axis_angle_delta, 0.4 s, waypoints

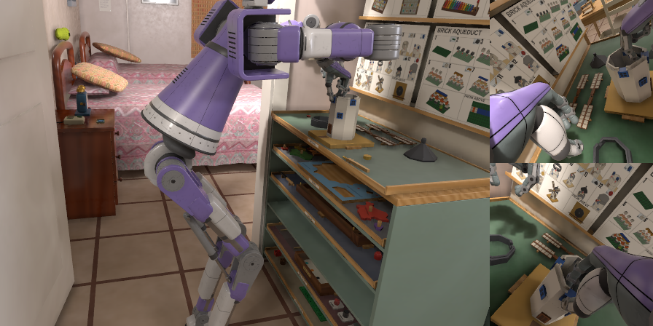R 441 59 977, 4 2 -100, 100 5 4, 10, tips 15 35 124, 24 61 125, 6 60 125, -10 42 56. L 531 277 1025, 0 0 -100, -70 72 0, 26, tips 15 -27 124, 23 -67 125, 6 -67 125, -10 -40 66. Base. Camera -307 -1200 1235, 30 89 -35, 95 -30 5

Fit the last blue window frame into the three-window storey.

right position: 0.0 0.0 0.0; rotation: -0.73 0.12 -0.68 0.3; gripper: 0.0; thumb: 0.0 0.5 -0.1; index: 0.0 -0.2 -0.1; middle: 0.0 -0.2 -0.1; ring: 0.0 0.1 0.0
left position: -0.3 -0.1 -2.1; rotation: 0.16 -0.26 -0.95 6.3; gripper: 3.2; thumb: 0.0 0.5 0.0; index: 0.0 -0.6 0.0; middle: 0.0 -0.5 0.0; ring: 0.0 0.0 0.0
base: 0.0 0.0 0.0
